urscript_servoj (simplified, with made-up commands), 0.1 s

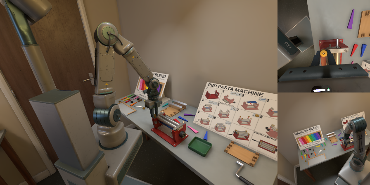R joints -4 11 -41 142 14 32 70, 304 -167 904, -1 2 -100, 87 -49 -1, 23. Torso joints 491. Base. Camera -367 -415 1371, 82 42 -38, 40 -91 -13
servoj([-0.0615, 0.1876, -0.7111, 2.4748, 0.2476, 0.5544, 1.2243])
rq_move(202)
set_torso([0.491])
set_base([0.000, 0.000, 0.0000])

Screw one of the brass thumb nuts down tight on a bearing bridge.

servoj([-0.1590, 0.2069, -0.8131, 2.4730, 0.3011, 0.5536, 1.6909])
rq_move(255)
set_base([0.000, 0.000, -0.0001])
